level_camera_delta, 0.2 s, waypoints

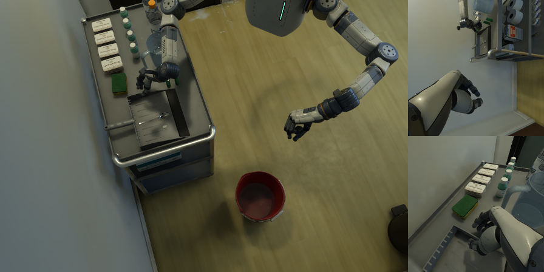R -303 1392 746, -43 80 -41, -44 21 87, 27, tips 15 26 124, 21 68 125, 4 68 126, -12 69 122, -27 70 109. L 282 1181 444, -24 78 -58, 92 1 -38, 0, tips 15 -37 124, 16 -56 125, 6 -44 74, -10 -40 66, -21 -39 60. Camera 2300, -2 93 36, 100 2 0

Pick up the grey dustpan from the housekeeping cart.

R499516500501500500501t500500500i500500500m500500500r500500500l500500500 L500500500500500500501i500500500m500500500r500500499l500500500
